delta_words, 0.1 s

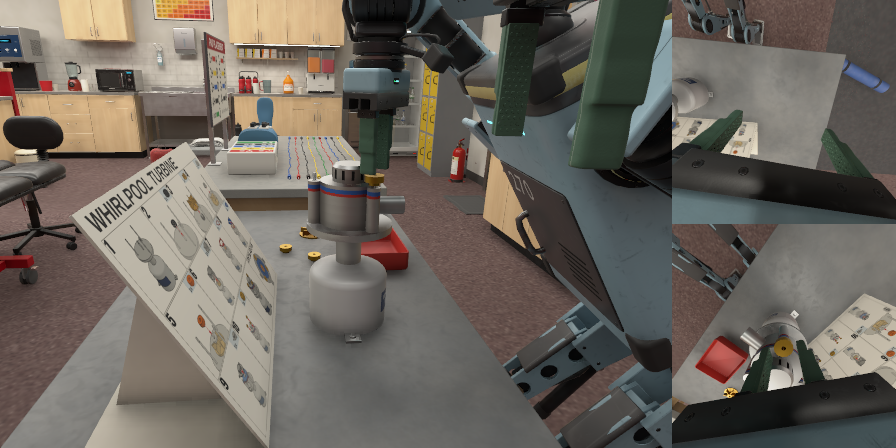R 55 110 584, 0 100 0, -48 0 -88, 35. L 124 27 260, 0 100 0, -4 0 -100, 110. Base. Camera 375, 0 32 95, 100 -1 0

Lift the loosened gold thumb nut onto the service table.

R left 1 down 13 tipaway 0 L right 0 B500500500
